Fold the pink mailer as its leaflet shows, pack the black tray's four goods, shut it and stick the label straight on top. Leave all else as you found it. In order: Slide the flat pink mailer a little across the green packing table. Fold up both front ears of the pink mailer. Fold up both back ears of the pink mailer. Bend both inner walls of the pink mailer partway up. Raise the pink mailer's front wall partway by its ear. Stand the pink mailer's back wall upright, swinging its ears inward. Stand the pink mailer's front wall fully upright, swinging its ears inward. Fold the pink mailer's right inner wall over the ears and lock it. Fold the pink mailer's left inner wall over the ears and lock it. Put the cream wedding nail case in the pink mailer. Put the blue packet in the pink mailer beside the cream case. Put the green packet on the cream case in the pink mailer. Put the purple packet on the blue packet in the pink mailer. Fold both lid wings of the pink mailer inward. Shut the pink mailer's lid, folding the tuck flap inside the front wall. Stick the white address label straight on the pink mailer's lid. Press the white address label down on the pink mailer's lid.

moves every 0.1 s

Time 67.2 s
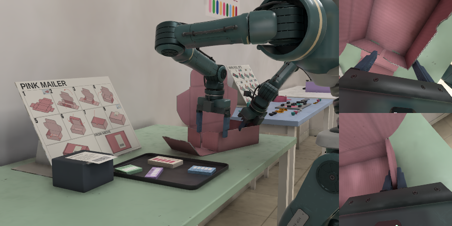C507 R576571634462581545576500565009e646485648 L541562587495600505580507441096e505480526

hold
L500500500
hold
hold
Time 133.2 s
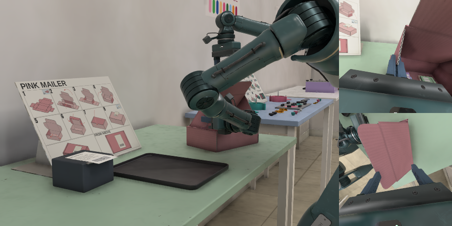C507 R558514617505599490438511577084e630475635 L534549595438504578578503562002e524515500

R479503486500496496500
R490502493500498498500
hold
R500500501
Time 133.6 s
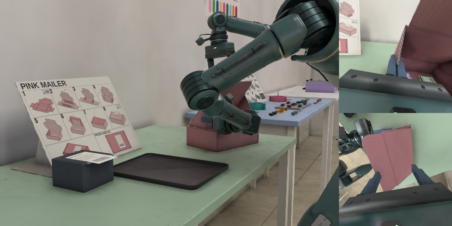C507 R555515615508599490436513576084e623474629 L534549595438504578578503562002e524515500

hold
hold
hold
R501511501500501500500
R503522501
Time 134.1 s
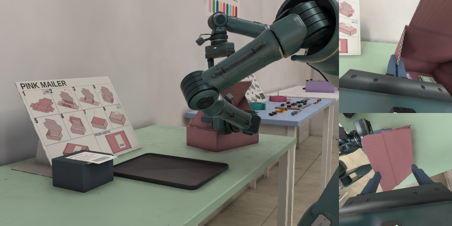C507 R555515615508599490436512576084e623475630 L534549595438504578578503562002e524515500

R506527497498501498500
R508524492496500497500
R508524491495500496500
R506527493495500495500
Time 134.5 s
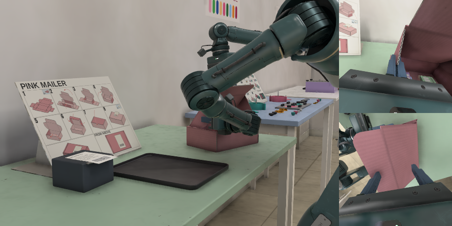C507 R557524613511599487437517576085e625482630 L534549595438504578578503562002e524515500

R503530497495500495500
R499530501495500495500
R496530505495500495500
R493528508495500496500
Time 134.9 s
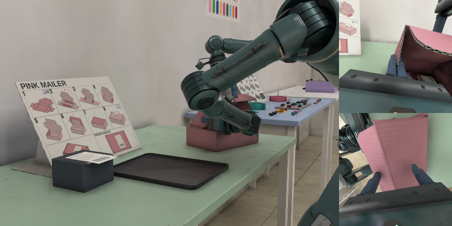C507 R558536612520595477439531573086e622487627 L534549595438504578578503562002e524515500

R491523511495500496500
R491518511496501497500
R494511507
hold
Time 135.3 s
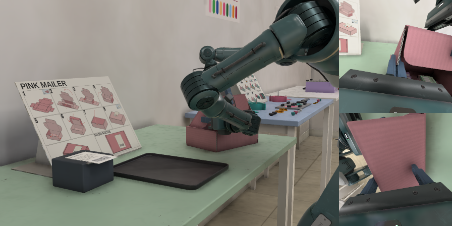C507 R556543615525592470441539571086e616489622 L534549595438505578578503562002e524515500

hold
hold
R498502502501500500500 L500501500500501499520
hold
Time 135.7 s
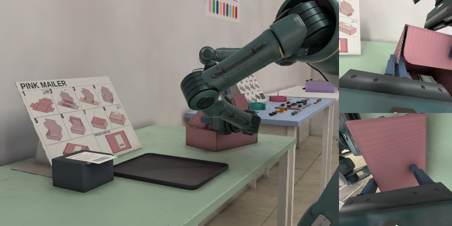C507 R555543615525592470441539571085e616489622 L534549595438505578579502562011e524515500

R499501502 L500500499500500500500
hold
hold
hold
L504500495
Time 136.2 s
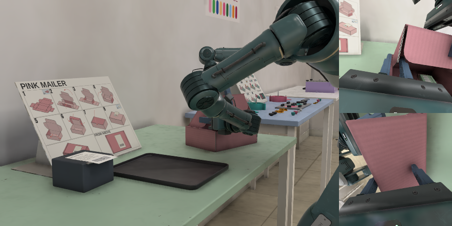C507 R555543615525592471441538571085e616489621 L534549595438505578578503562022e524515500

L513499484
L520498470e500503485
L522496458e498502479
L508495454e494494468
